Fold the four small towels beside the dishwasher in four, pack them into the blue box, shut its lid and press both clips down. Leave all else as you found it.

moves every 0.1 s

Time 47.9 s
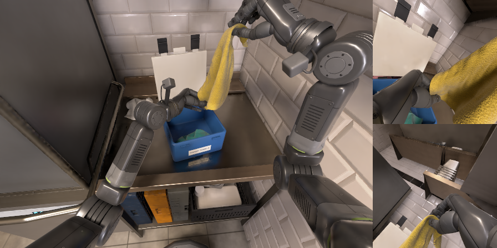C546 R530528357448547571473412538001t516538625i521555627m503553626r487548622l473549610e575602302 L519590364593535510511500401000t514460626i522448626m503448626r488453622l472451609e444618277 E494546

hold
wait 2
R500503499499501499500 L493494496501498503500e491497503
R502508499498501498500 L487490493502496507500e481494506
R503511498497501498500 L483486491503495510500e476491509
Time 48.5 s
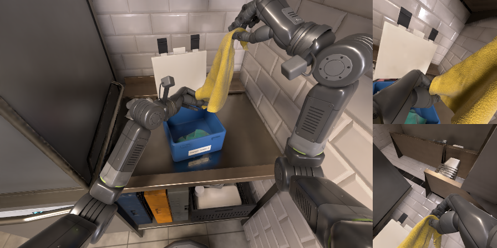C546 R531531357450550571471413540001t516538625i521555627m503553626r487548622l473549610e576603301 L516588362590541515515503401000t514460626i522448626m503448626r488453622l472451609e440617278 E494546

R505513499496502498500 L481484489504494512500e473488511
R505515499496502497500 L479483488505494513500e473485511
R505516499496502496500 L478483488505493513500e480486510
R505515499496502497500 L479483489504493513500
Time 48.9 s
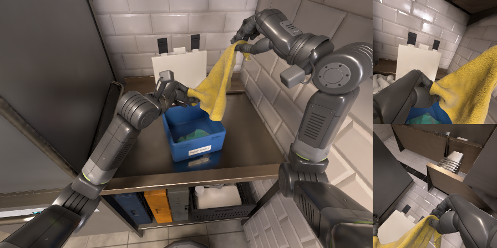C546 R534539357454556569469417547001t516538625i521555627m503553626r487548622l473549610e579606298 L506582358578556527524514404000t514460626i522448626m503449626r488453622l472451609e429612283 E494546

R505516500495502497500 L480483489504493513500
R505515500495502497500 L480483489504494514500
R504516500496503497500e502506493 L479484488505494514500
R500517499495503497500e499507494 L479484489505494513500
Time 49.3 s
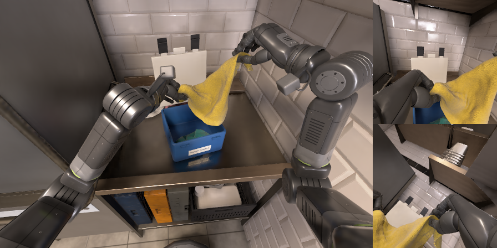C546 R536546357459562566468422553001t516538625i521555627m503553626r487548622l473549610e580608295 L497575354562568539529526408000t514460625i522448626m503449626r488453622l472451609e425606287 E494546

R494519497494502496500e498506495 L477484490506495513500
R488521497493502495500 L476484490508497512500
R484523497492502495500 L476485491509498511500
R481524496491502495500 L475486491509498512500
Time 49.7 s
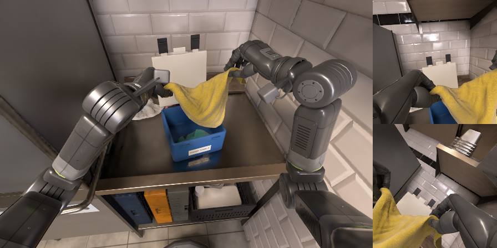C546 R531557356466572560464431563001t516538625i521555627m503553626r487548622l473549610e579610293 L486569351547573550528542413000t515460625i522448626m503449626r488453622l472451609e418601288 E494546

R480525495491502496500 L475485491509499512500
R479525495492502496500 L475485491509499511500
R479525496491502495500 L475485491510499511500
R479525496491502495500 L475486491510499512500e474488492
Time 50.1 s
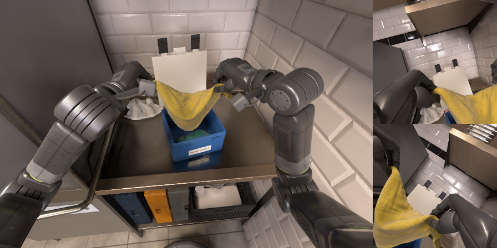C546 R523569355473582550462443573001t516538625i521555627m503553626r487548622l473549610e575612292 L475563348533572561520558421000t515460625i522448626m503450626r488453622l472451609e408597286 E494546

R479525496491502495500 L476486491509499512500e474486492
R480526496491502495500 L476486491509499512500
R481524496492501495500 L477486492509499511500
R485518496494501496500 L482489493507499508500m502510494
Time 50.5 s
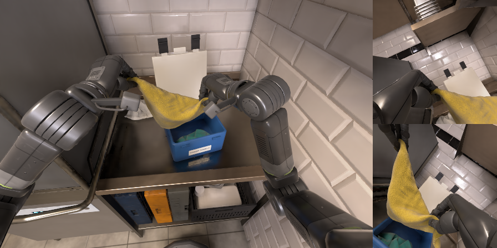C546 R514581353480589540460455580001t516538625i521554627m503553626r487548622l473549610e570614292 L464557345519568571510571430000t515459625i522448626m503450626r488453622l472451609e397592282 E494546

R491511497496501498500 L489493495505499505500
R497505498 L495496497503500503500
R500501499
hold
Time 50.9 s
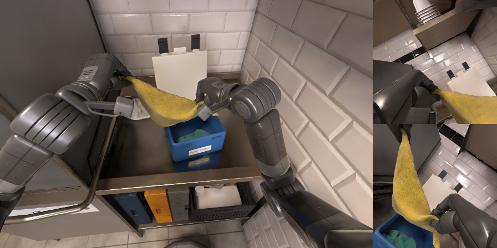C546 R513583353481591538460458581001t516538625i521554627m503553626r487548622l473549610e569614292 L461556344517566573508573432000t515459625i522448626m503450626r488453622l472451609e394591279 E494546

hold
hold
hold
R501499499
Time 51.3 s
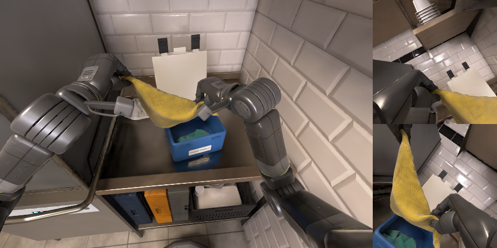C546 R513583353481591538460458581001t516538625i521554627m503553626r487548622l473549610e569614292 L461556344517566573508573432000t515459625i522448626m503450626r488453622l472451609e394591279 E494546

R502499499
hold
hold
hold
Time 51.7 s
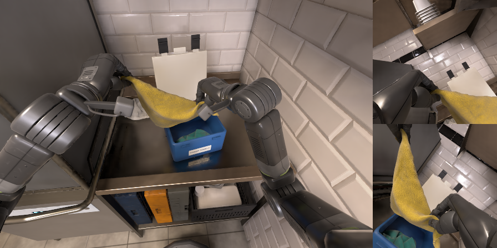C546 R513583353481591538460458581001t516538625i521554627m503553626r487548622l473549610e569614292 L461556344517566573508573432000t515459625i522448626m503450626r488453622l472451609e394591279 E494546

hold
hold
hold
hold
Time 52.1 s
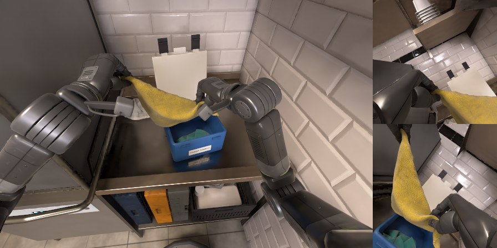C546 R513583353481591538460458581001t516538625i521554627m503553626r487548622l473549610e569614292 L462556344517566573508573432000t515459625i522448626m503450626r488453622l472451609e394591279 E494546

hold
Rt504534483i498477490m501491495r500502500l499502500
Rt501514493i499494496m501503498r500508500l498511501
Rt499489499i500513499m500515500r499523500l498519501
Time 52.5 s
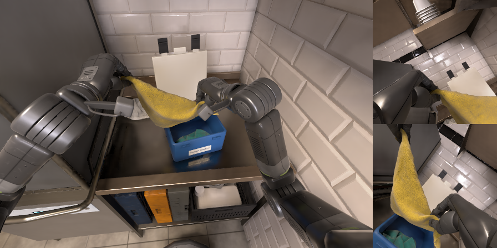C546 R513583353481591538460458581002t516538624i521556627m504556625r487552622l471555610e569614292 L462556344517566573508573432000t515459625i522448626m503450626r488453622l472451609e394591279 E494546

Rt499480500i500519499m500519500r499524500l500523500
Rt500478501i500520499m500519500r501518500l501516499
Rt500486500i500512499m500510500r501508499l502508499
Rt500496500i500503500l501504499
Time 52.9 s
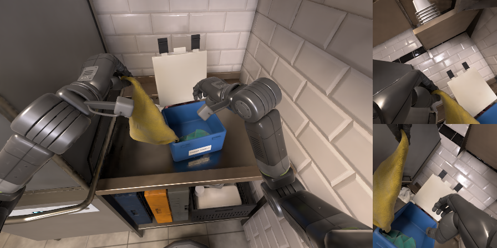C546 R513583353481591538460458581042t515518624i521575625m504575625r487574622l472575610e569614292 L462556344517566573508573432000t515459625i522448626m503450626r488453622l472451609e394591279 E494546

hold
Rt500501500m500499500r500501500
hold
hold
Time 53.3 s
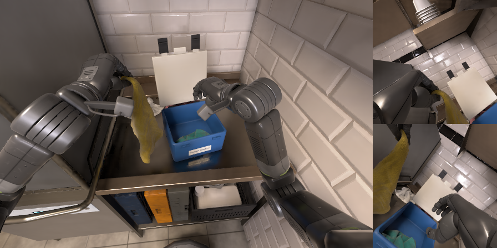C546 R513583353481591538460458581041t515519624i521574626m504574625r487575621l472577609e569614292 L462556344517566573508573432000t515459625i522448626m503450626r488453622l472451609e394591279 E494546

hold
hold
hold
hold
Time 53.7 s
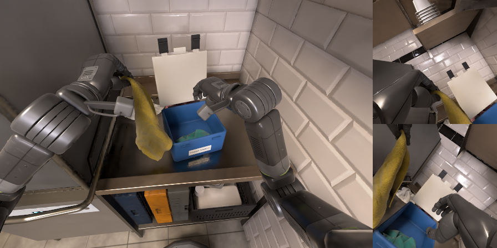C546 R513583353481591538460458581041t515519624i521574626m504574625r487575621l472577609e569614292 L461556344517566573508573432000t515459625i522448626m503450626r488453622l472451609e394591279 E494546

hold
hold
R502504499497501499500
R503511498493503497500
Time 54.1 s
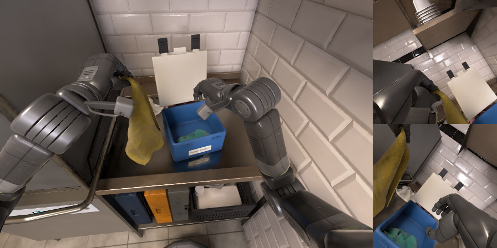C546 R513585353483592535461461583041t515519624i521574626m504574625r487575621l472577609e569614292 L461556344517566573508573432000t515459625i522448626m503450626r488453622l472451609e394591279 E494546

R504516498490504496500
R505519498487504495500
R505520498487504495500
R506521498487504495500
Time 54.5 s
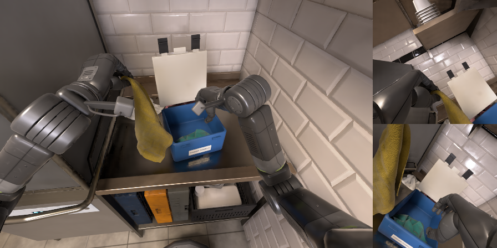C546 R516594351492598518464480591041t515519624i521574626m504574625r487575621l472577609e568613293 L461556344517566573508573432000t515459625i522448626m503450626r488453622l472451609e394591279 E494546

R506521497487505494500e501496504
R505520497487505494500e507493506
R505516498490503496500e506494505
R504510499493502498500
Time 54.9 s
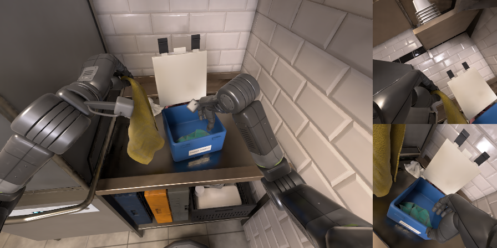C546 R518602350499600501468499595041t515519624i521574626m504574625r487575621l472577609e569611295 L462556344517566573508573432000t515459625i522448626m503450626r488453622l472451609e394591279 E494546

R502504499497501499500
hold
hold
hold
